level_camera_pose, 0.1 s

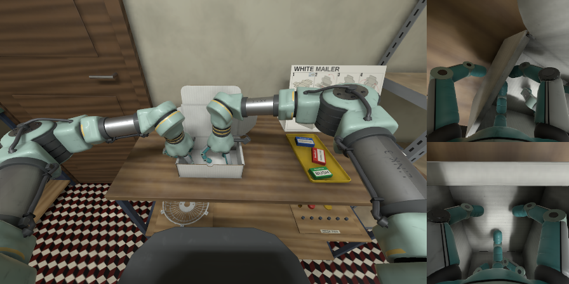R 24 467 408, -1 100 0, -52 0 -86, 56, tips 0 -35 137, 30 19 137, -33 19 138. L -109 448 420, 6 94 32, 50 -31 81, 32, tips 0 26 133, 26 -15 133, -16 1 132. Base. Head 1 42. Camera 475, 0 66 75, 100 0 0
R506617352499600500448500414056t500500500i500500500m500500500 L473612355506594532550469581032t500500500i500500500m500500500 B500500500 E500500

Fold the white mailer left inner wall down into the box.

R506621352500600500448500414064t500498502i502501504m494505504 L471615355497595531551475582017t500498500m509495501
